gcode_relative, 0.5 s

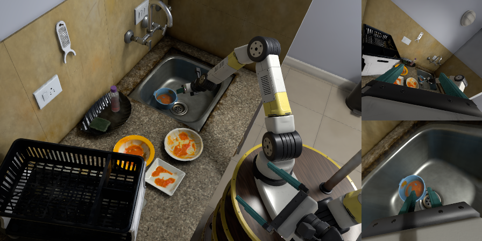R 289 -768 812, 27 -57 -78, -96 -22 -17, 36. L 394 74 1367, 33 -91 -24, -82 -40 41, 110. Camera 751 333 2072, -25 -56 -79, -95 28 10

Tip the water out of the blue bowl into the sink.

T1 G91 G1 X4.6 Y-12.1 Z-28.6 A0.4 B0.1 C0.1 S35.9
